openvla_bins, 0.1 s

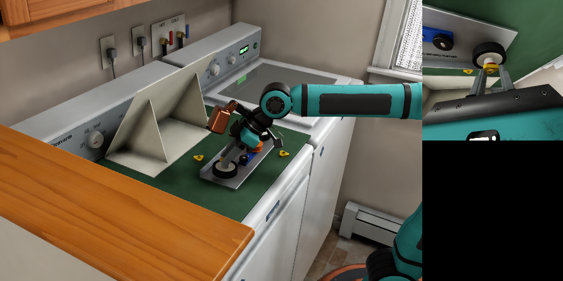R 42 50 1227, -59 70 41, 0 51 -86, 29. Camera 743, 3 -86 -51

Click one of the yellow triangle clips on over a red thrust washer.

128 128 128 128 128 128 1
